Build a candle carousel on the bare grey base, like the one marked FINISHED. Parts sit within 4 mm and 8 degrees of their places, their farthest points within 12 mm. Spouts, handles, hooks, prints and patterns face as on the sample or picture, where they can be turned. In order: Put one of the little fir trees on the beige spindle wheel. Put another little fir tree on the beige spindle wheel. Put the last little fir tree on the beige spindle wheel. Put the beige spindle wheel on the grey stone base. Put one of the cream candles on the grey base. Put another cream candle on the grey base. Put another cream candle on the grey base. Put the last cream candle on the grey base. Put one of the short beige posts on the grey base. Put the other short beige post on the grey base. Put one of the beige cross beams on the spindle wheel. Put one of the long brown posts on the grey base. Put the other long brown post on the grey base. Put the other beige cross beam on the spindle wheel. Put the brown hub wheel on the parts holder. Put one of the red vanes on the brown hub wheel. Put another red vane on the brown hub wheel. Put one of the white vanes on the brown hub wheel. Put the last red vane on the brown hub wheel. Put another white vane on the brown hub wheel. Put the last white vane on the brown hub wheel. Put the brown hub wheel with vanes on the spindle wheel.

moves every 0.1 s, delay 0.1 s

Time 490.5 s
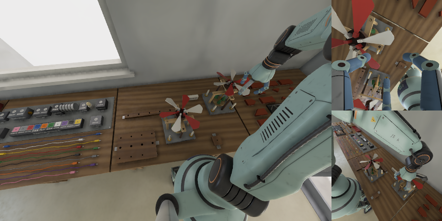C559 R609614350500600502507502400082t500451646i543524647m458524646e567512282

hold
hold
hold
hold
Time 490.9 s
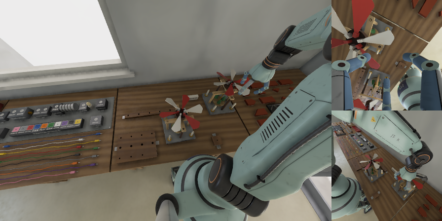C559 R609614350500600502507502400082t500451646i543524647m458524646e567512282

hold
hold
hold
hold
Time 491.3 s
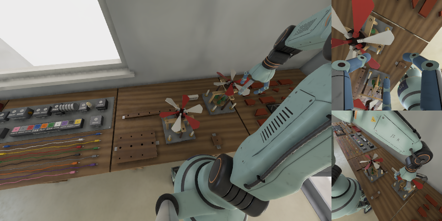C559 R609614350500600502507502400082t500451646i543524647m458524646e567512282

done
